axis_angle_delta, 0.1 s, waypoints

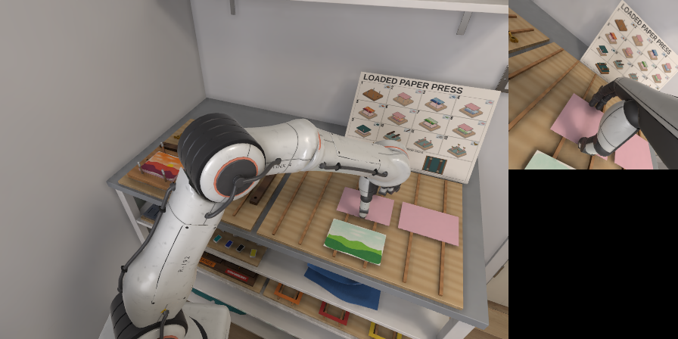R 517 -482 41, 1 0 -100, 94 -34 1, 83, tips 21 14 177, 34 116 178, 9 120 178, -14 57 86, -30 57 78. Base. Camera -159 -250 742, 75 12 -66, 11 -99 -5

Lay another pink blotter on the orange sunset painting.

position: 0.1 0.3 1.3; rotation: 0.13 -0.20 0.97 0.1; gripper: 6.8; thumb: 0.2 2.5 -0.2; index: -0.1 -1.1 -0.1; middle: 0.0 -1.1 -0.2; ring: 0.0 0.2 -0.6; little: -0.1 0.2 -0.5
